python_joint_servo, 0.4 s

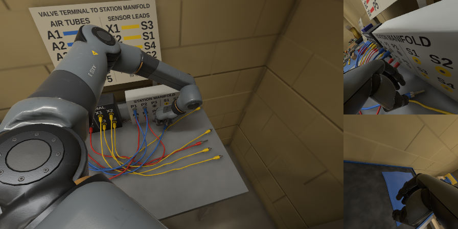R joints 101 128 -95 130 -108 103 -75, 348 -452 316, -1 1 -100, 3 -100 -1, 23, tips 17 27 123, 25 66 124, 6 66 125, -13 40 67. L joints 80 60 -110 81 -98 85 -19, 500 354 50, 7 5 -100, 50 -87 -1, 22, tips 17 -28 124, 25 -66 125, 6 -66 125, -13 -41 67. Torso joints 757. Base. Head 35 48. Camera 115 45 650, 55 38 -74, 57 -82 0
right.servo_j([1.767, 2.231, -1.649, 2.266, -1.887, 1.791, -1.316])
right.gripper.move(0.023)
right.move_thumb(0.017, 0.027, 0.123)
right.move_index(0.025, 0.066, 0.124)
right.move_middle(0.006, 0.066, 0.125)
right.move_ring(-0.013, 0.040, 0.067)
left.servo_j([1.394, 1.054, -1.918, 1.412, -1.713, 1.484, -0.336])
left.gripper.move(0.022)
left.move_thumb(0.017, -0.028, 0.124)
left.move_index(0.025, -0.066, 0.125)
left.move_middle(0.006, -0.066, 0.125)
left.move_ring(-0.013, -0.041, 0.067)
torso.move(0.757)
base.move(0.000, 0.000, 0.000)
head.move(0.612, 0.839)

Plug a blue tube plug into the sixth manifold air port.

right.gripper.move(0.022)
right.move_thumb(0.016, 0.027, 0.124)
right.move_middle(0.006, 0.067, 0.124)
left.servo_j([1.411, 1.058, -1.928, 1.485, -1.791, 1.428, -0.403])
left.move_thumb(0.017, -0.027, 0.124)
left.move_index(0.025, -0.065, 0.125)
left.move_middle(0.006, -0.065, 0.124)
left.move_ring(-0.013, -0.041, 0.066)
head.move(0.610, 0.839)
